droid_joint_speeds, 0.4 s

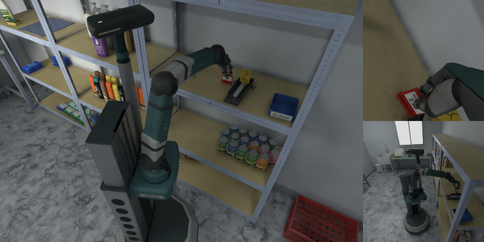R joints -58 11 88 36 -22, 373 508 70, 28 2 -96, 24 97 9, 0, tips 16 40 123, 20 55 125, 1 53 125. Torso joints 504. Base. Camera 270 -601 768, -10 72 -69, 99 12 -2

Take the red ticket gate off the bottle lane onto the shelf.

[0.00, 0.02, 0.06, -0.07, 0.00, 1.00, 0.000, 0.000, 0.000, 0.000, 0.000, 0.000, 0.000, 0.000, 0.000, 0.000, 0.000, 0.000, 0.000]
